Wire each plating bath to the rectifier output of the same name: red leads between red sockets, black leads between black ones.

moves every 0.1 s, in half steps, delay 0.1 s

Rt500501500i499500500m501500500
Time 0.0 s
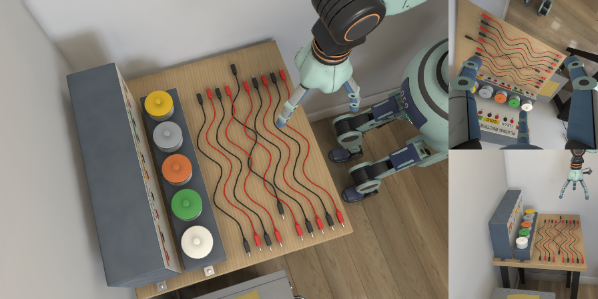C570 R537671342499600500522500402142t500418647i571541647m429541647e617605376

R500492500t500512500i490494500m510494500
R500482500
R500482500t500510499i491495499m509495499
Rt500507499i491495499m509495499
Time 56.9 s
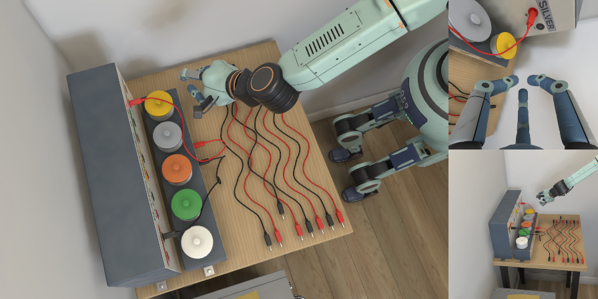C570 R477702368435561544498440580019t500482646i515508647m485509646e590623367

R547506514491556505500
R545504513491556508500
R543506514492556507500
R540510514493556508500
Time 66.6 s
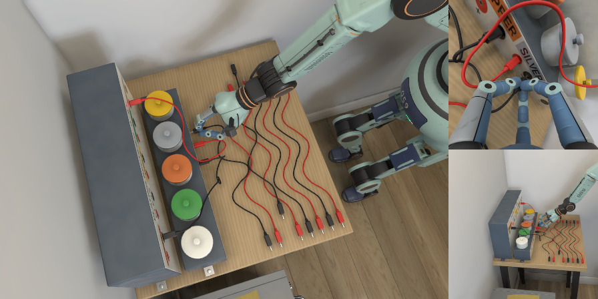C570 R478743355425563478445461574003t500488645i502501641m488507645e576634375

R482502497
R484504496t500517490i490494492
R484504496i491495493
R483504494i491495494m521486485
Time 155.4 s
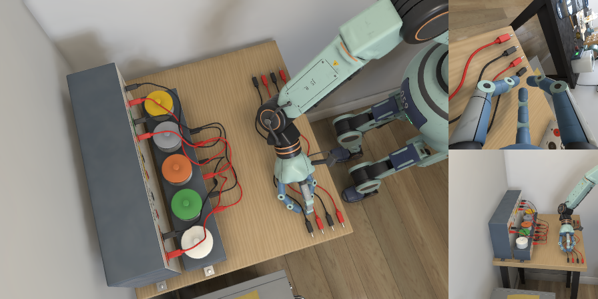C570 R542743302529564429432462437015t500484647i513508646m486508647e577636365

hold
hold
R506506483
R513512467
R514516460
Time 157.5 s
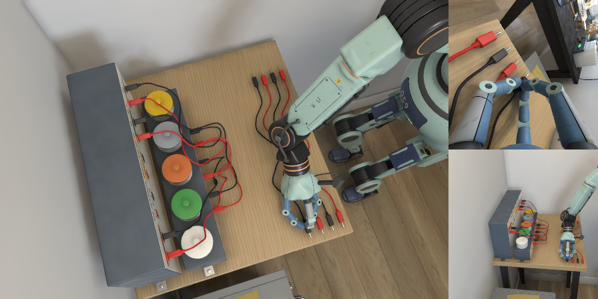C570 R545749293521564426426462445003t500488645i503502641m490508646e577638360

R494450513m508490494
R497462511i500500499m507489495
hold
R498496501t500505497i501500500m504491496
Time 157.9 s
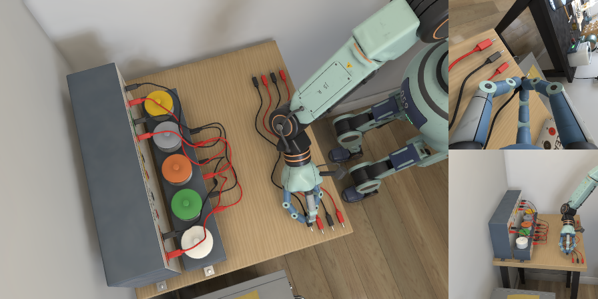C570 R544739296521565427426462445005t500487646i505503642m489508646e582632363

Rt500504498i502501502m503493497
R500500500
R496496500500508500500
R483488498500522500500
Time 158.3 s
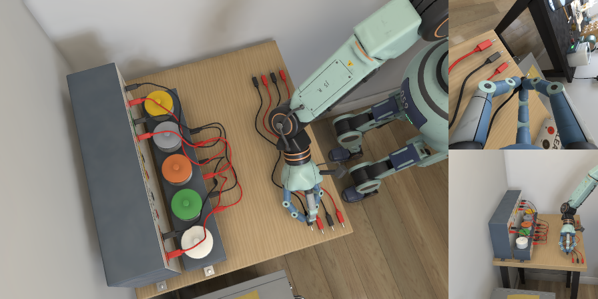C570 R544739296521564427426462445007t500487646i506504643m488507646e582632363

R470478496498536501500
R461472497498546501500
R457470497500552500500
R456470495500554500500
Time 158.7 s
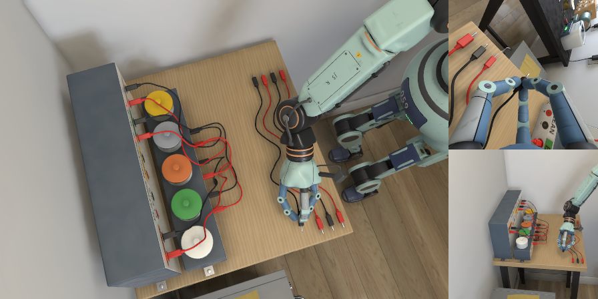C570 R537734295503564423415461465007t500487646i506504643m488507646e586627364

R458474494498554501500t500506497i499499499m506492496
R460480495498554501500t500507497i497498498m507491495
R463488496500554500500t500508496i496497497m509490494
R464494498500554500500t500509496i495497497m510489493
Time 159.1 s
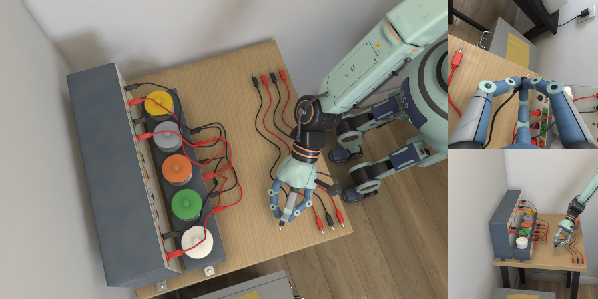C570 R527729294473563427408461501006t500487646i505503643m488507646e592621364

R468502497499552503500t500510495i495497497m511488492
R473508497499548503500t500511494i496498497m512488491
R476514498500546500500
R476518498500546500500i497498498
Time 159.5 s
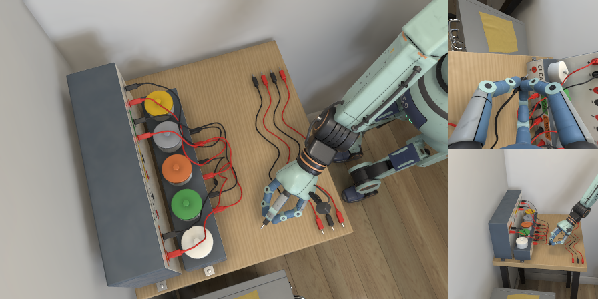C570 R519729294447562443415461536003t500487645i502501641m489507646e596620360

R476520498501546502500
R476522498501546502500
R471524498499548503500
R466530497501540502500
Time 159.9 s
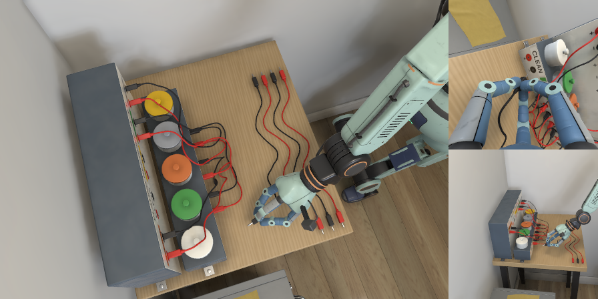C570 R514733294431563463431461562003t500487645i502501640m489507646e595624352

R461536492500524500500
R460538491500512500500t500509496i499499500m510488493
R462536490t500507497i502501502m507490495
R474524492
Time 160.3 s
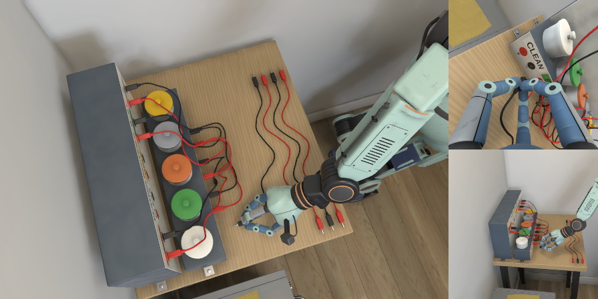C570 R506740293425563478445461574003t500487645i502501640m489507646e590633345

R489510497t500508496i502501501m507490494
Rt500506497i503502501m505493496
Rt500505498i503502501m504494497
hold
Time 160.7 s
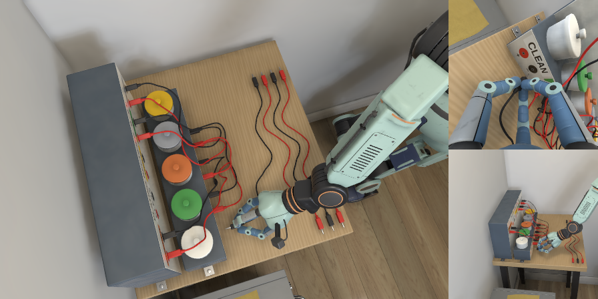C570 R502744292425562478446461574005t500487646i504502642m488507646e588636343

hold
R492498498501502497500
R483496494501504495500
R483496494501504495500
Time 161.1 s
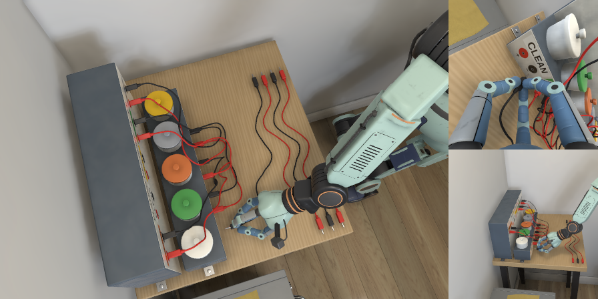C570 R502743292425563478446461575007t500487646i506504643m488507646e588636343

R485498495
R486500496
R486500496
hold
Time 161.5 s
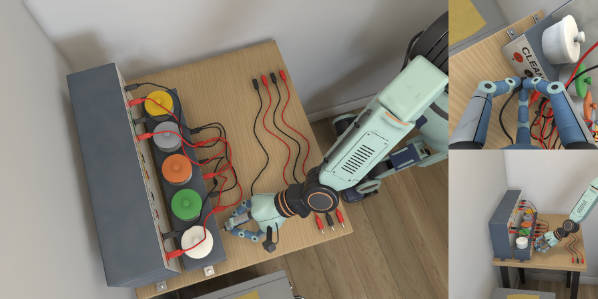C570 R498743291427565480446462575007t500487646i507504643m488507646e587638343

hold
Rt500506497i499499499m506492496
Rt500505497i500500501m504494497
hold
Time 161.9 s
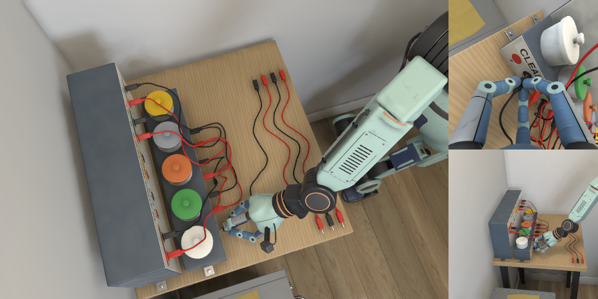C570 R497743291427565480446462575007t500487646i506504643m488507646e586638343

hold
R494500497499500503500t500507497i497498498m507491495
R488502495499500505500i496498497m508491494
R486502496t500508496i495497496m510490493
